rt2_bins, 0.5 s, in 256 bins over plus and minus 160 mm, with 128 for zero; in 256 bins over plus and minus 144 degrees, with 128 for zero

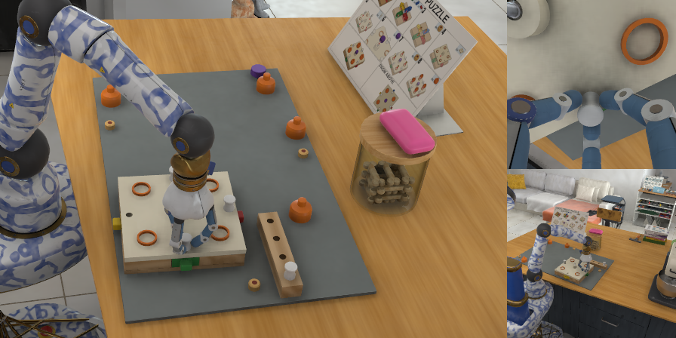R 327 -284 73, -1 0 -100, 35 -94 -1, 20, tips 0 -19 146, 15 9 146, -15 9 146. Base. Camera 17 -1304 1152, 30 71 -64, 94 -32 9

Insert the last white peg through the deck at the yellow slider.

0 164 106 158 128 128 128 180 128 121 128 134 131 128 121 132 128 128 128 128
